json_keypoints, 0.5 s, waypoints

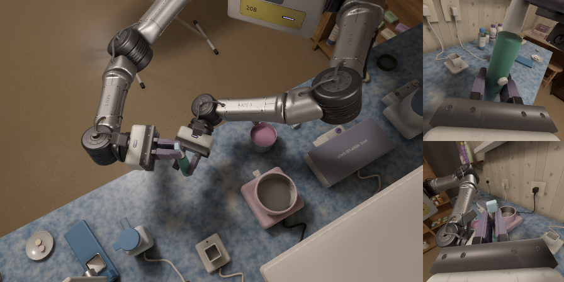R 649 -76 272, -28 96 2, 96 28 -2, 10. L 653 -70 151, 98 -3 -17, -3 -100 0, 28. Base. Camera 817 89 851, -35 -15 -92, -36 93 -2
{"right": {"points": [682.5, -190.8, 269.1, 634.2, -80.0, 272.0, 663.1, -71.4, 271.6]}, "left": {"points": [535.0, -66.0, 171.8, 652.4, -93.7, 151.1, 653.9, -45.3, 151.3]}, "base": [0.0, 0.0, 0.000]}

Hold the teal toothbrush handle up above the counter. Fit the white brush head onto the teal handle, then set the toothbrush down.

{"right": {"points": [681.4, -192.3, 252.8, 634.6, -81.0, 253.9, 660.5, -73.3, 253.2]}, "left": {"points": [535.2, -66.1, 190.1, 653.0, -79.6, 169.5, 653.7, -59.6, 169.6]}, "base": [-0.1, 0.2, 0.000]}
